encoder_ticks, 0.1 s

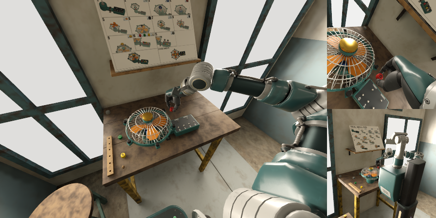R joints 113 74 -104 123 83 -61 31, 436 -213 148, 1 2 -100, 93 36 1, 5, tips 15 34 124, 16 63 125, 7 45 62, -10 43 55, -22 42 51. Torso joints 562. Base. Head -21 43. Camera 69 -34 498, 71 -26 -66, -36 -93 -2
3329,2893,859,3444,2993,1353,2401,5,15,34,124,16,63,125,7,45,62,-10,43,55,-22,42,51,562,0,0,2048,1811,2543

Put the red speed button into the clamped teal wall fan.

3288,2979,837,3473,3044,1414,2194,0,17,50,119,18,48,120,7,44,63,-11,43,55,-22,42,50,562,0,0,2048,1811,2543
